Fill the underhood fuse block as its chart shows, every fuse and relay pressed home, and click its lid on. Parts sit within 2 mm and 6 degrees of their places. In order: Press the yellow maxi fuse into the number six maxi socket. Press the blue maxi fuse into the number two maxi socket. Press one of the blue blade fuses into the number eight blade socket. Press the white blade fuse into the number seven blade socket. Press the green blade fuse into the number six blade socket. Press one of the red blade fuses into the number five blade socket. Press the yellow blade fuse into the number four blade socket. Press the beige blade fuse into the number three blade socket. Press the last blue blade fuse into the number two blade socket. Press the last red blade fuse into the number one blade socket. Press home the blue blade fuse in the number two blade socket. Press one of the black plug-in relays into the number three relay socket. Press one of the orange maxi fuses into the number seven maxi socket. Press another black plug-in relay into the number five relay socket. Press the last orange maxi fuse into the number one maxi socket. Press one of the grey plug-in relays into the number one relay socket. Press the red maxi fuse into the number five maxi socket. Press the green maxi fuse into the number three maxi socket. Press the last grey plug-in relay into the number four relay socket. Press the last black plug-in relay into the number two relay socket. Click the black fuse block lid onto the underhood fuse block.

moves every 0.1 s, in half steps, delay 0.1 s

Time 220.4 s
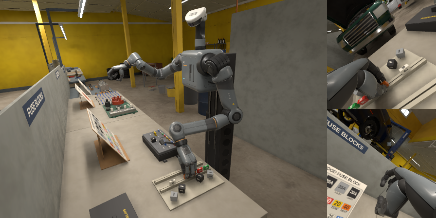C520 R406548552463592489412461473013t517526608i526567609m506544575r487541567e489553633 L519644416502600496454505589003t517464623i524444625m506444624r487460566e590593472

L500498500t508456472i498527486m500524485r500500497
L500486502r500500497e503500494
L500470502t508457473r500500497e505498491
L500454502500504500500r500500497
L499440506500512500500
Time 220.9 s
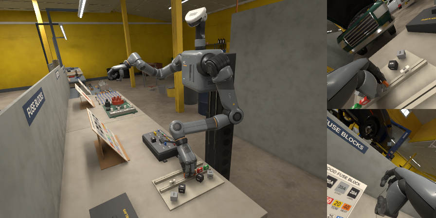C520 R406548552463592489412461473013t517526608i526567609m506544575r487541567e489553633 L519641416502600496454505589002t516463622i524444625m506444624r487460561e591593471

L491426523500524500500r500499497
L481418546500534498500
L466440576498540498500e517492492
L455470602500544500500r500499499e511496495
L451490614500544500500e504500500
